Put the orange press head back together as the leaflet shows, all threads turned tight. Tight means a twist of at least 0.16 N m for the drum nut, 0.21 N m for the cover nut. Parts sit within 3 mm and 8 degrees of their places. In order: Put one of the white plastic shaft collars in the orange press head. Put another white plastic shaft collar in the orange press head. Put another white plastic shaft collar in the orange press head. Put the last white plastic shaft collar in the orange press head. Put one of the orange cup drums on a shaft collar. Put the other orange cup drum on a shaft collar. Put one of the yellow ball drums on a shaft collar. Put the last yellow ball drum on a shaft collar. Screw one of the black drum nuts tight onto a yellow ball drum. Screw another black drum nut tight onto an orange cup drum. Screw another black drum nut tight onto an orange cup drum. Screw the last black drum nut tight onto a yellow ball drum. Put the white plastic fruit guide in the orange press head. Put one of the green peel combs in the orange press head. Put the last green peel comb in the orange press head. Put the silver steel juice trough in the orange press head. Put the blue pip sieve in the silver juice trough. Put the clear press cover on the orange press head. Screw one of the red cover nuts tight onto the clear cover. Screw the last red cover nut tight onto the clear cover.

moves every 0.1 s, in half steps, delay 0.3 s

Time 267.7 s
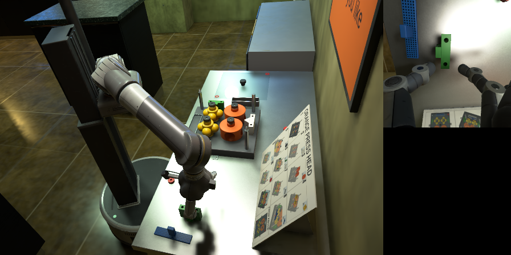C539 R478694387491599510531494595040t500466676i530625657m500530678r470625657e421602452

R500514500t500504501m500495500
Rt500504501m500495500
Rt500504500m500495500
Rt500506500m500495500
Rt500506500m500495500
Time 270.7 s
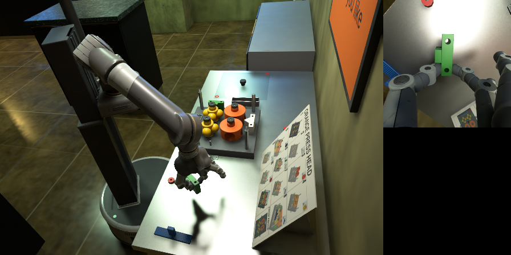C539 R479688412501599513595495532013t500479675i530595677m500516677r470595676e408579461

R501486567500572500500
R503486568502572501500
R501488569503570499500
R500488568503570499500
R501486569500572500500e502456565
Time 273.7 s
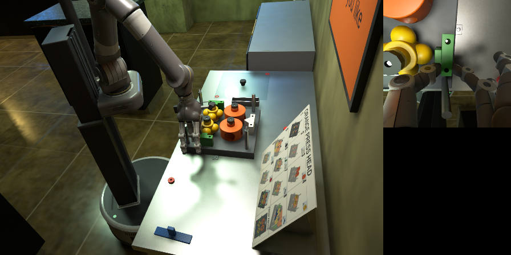C539 R481691471511599491472494404013t500479675i530595677m500516677r470595676e417547508

R500498500t500520491m500470485
Rt500507498m500489496
R500498500t500499500m500501500
Rt500498500m500502500
Rt500497500m500503500
R500496500t500496500m500503500
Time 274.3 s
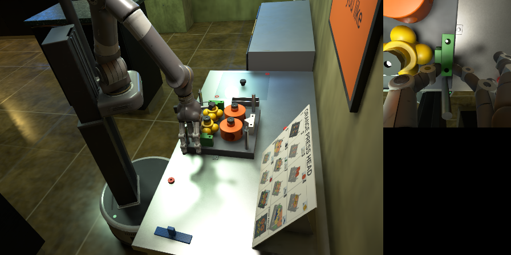C539 R481691471511599491472494404016t500478676i530595677m500517678r470595676e416547508

R500484500t500495500i500515492m500506500r500514493
R500472500t500497500i500520488m500505500r500520489
R500478500t500499500i500521487r500522486
Ri500516489r500516489
Ri500512491r500511491
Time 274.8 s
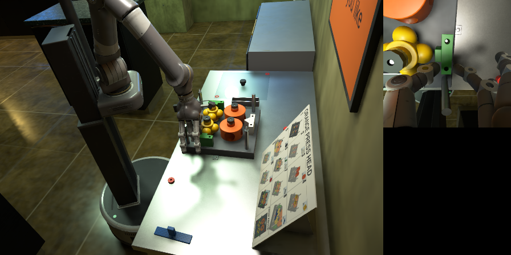C539 R481687471511599490472494404027t500473676i530606671m500523678r470605671e415546510

Ri500507494r500507494
R499496502t500496500m500505500
R501478503t500487500i500502498m500513500
R502456504500498500500t500482500i500504496m500518500r500501499
R508434510500486500500
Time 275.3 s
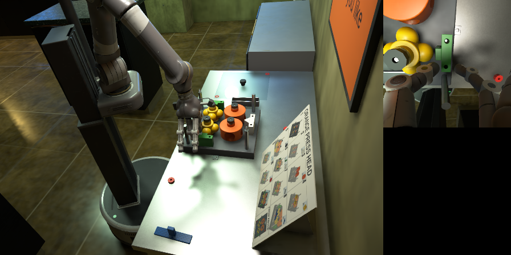C539 R481686471511599491472494404029t500473676i530622660m500525678r470623658e414545510

R517424522501472503500
R534434540501452503500r500501500
R548452556501434503500
R551472562502426504500
R551488562502424504500
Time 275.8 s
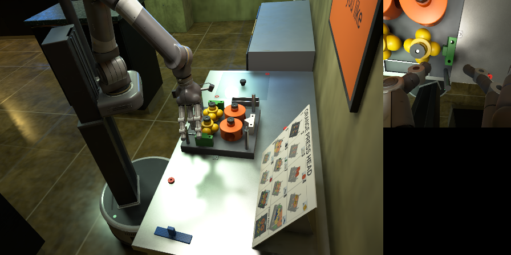C539 R485669477513599493494494400064t500456676i530622660m500543678r470625657e407542519

R552502563501424503500e523512474
R552508563499424502500e529514469
R551512562498424503500e535516467
R552514563499424502500
R551514565499426502500
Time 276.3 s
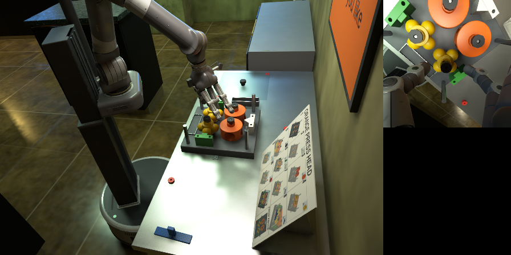C539 R499666494511599501562494422065t500455676i530622660m500543678r470625657e412544515

R550512564497426501500
R550514564497426501500
R552514563497426501500
R552514563498426499500
R550514564498424499500e555538480
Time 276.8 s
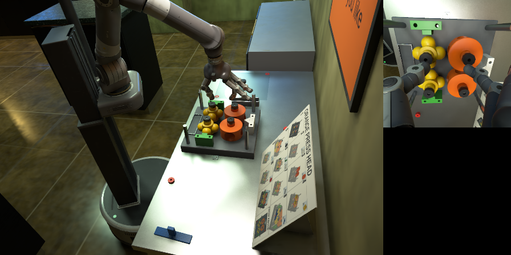C539 R514670513506600505599495485065t500455676i530622660m500543678r470625657e425550508

R550514564497424498500e557540484
R552516563497426498500
R551520565497426498500
R549526566498426496500
R550536564499426497500
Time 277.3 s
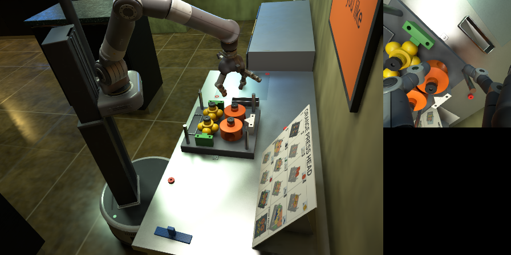C539 R528674530502600505583496555065t500455676i530622660m500543678r470625657e442561504

R547546560499430497500
R539558548498444496500
R525562532499462497500
R513554517499480497500e528538496
R504544505499492497500e515526491
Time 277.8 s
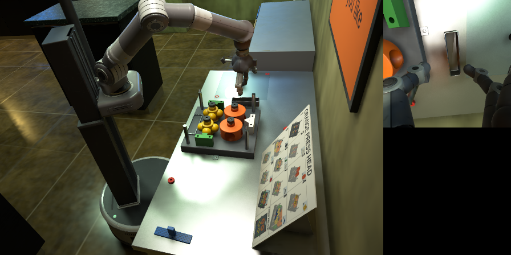C539 R541686547500600504531496595065t500455676i530622660m500543678r470625657e459575507

R500524500e505510496
R500506500
hold
hold
R500514500t500504500i500503497m500496500
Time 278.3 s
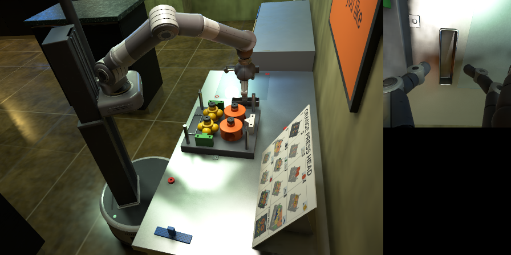C539 R543695549501600503521496598065t500455676i530622660m500543678r470625657e464582507

R499526502502502501500t500505500m500495500
R499534502m500495500
R500536500t500505500m500495500
R500528500t500505500m500495500
R500518500t500505500m500495500
R500510500t500505500m500495500
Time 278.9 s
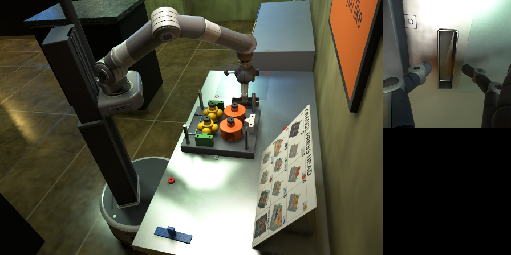C539 R543701549500600504522496597056t500459676i530621660m500539678r470625657e466585507

Rt500505500m500495500
Rt500505500m500495500
Rt500505500m500495500
Rt500505500m500495500
Rt500505500m500495500
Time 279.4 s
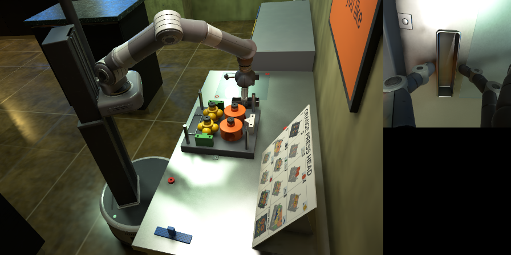C539 R543705550500600504522496597043t500465676i530621660m500531678r470625657e467587507

Rt500501500m500499500
R500498500t500510497i500502498m500484495r500497502
R500492500t500520493i500498501m500469487r500494505
R500482500t500527489i500495504m500459480r500493506
R500472500i500493505m500461481r500492506
R500466500t500528489i500495504m500460481r500492506
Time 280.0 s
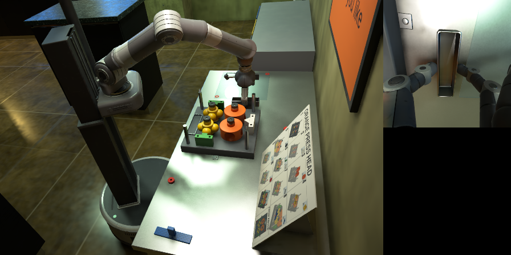C539 R543705549500600504522496597033t500470676i530620661m500526678r470623658e467586507

R500470500i500497502r500492506
R500476500i500499500r500492505
R498486499r500492505
Ri500501499r500492505
R500500500r500492505
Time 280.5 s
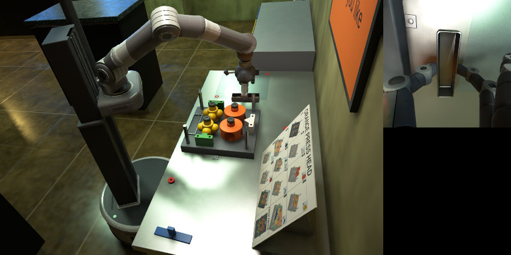C539 R543697549501600504522496597031t500471675i530608670m500525677r470612667e464582507

Rr500492505
R500496500
R500476500
R498454499
R492432495501496498500r500500499e473468495
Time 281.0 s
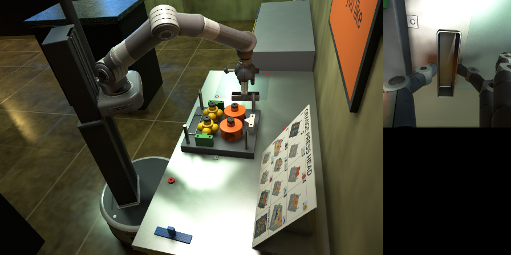C539 R543696549500600504522496597031t500471675i530603673m500526677r470600674e464582507

R483418489500490500500e462460488
R469412478500480500500e450452485
R453416470500468500500r500497501e437446480
R435430457500456500500e428448472
R423446450500450500500e421452467
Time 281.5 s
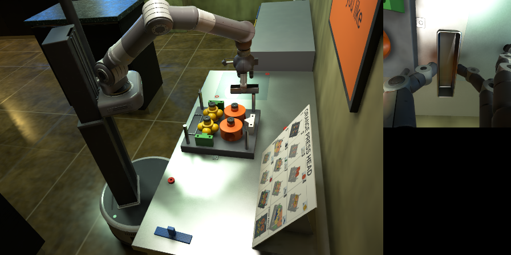C539 R540680548501600504516495599031t500471675i530603673m500526677r470598675e455572505

R416466445499446502500
R411478442499442502500
R410488441502440501500
R411496439502440501500
R412504440499442502500e421482472
